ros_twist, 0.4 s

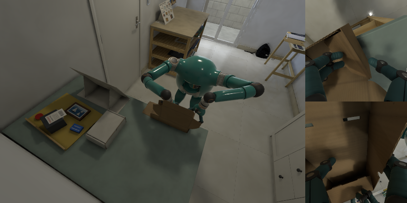R 510 -32 885, -24 33 -91, -96 2 27, 100, tips 0 -59 145, 12 59 147, -12 58 146. L 532 113 918, 18 -17 -97, 48 88 -7, 54, tips 0 36 134, 12 -36 135, -12 -34 134. Base. Camera 1229 69 1794, -61 -25 -75, -45 89 7

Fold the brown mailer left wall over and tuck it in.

right_twist: {linear: {x: 0.000, y: 0.000, z: 0.000}, angular: {x: 0.00, y: 0.00, z: 0.00}}
right_gripper: {position: 0.097}
right_thumb: {thumb_x: 0.000, thumb_y: 0.000, thumb_z: 0.000}
right_index: {index_x: 0.000, index_y: 0.000, index_z: 0.000}
right_middle: {middle_x: 0.000, middle_y: 0.000, middle_z: 0.000}
left_twist: {linear: {x: -0.017, y: -0.001, z: -0.010}, angular: {x: 0.00, y: 0.11, z: 0.50}}
left_gripper: {position: 0.041}
left_thumb: {thumb_x: 0.000, thumb_y: -0.016, thumb_z: -0.009}
left_index: {index_x: 0.000, index_y: 0.013, index_z: -0.003}
left_middle: {middle_x: 0.000, middle_y: 0.013, middle_z: -0.001}
cmd_vel: {linear: {x: 0.000, y: 0.000}, angular: {z: 0.000}}
